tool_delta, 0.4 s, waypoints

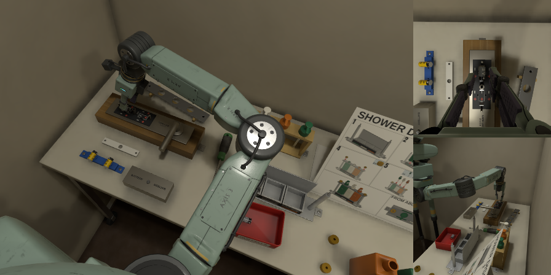R -207 685 543, -29 95 11, 37 0 93, 30. Base. Camera 797, 6 85 52, 100 -7 0

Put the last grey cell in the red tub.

R489499528500500500500
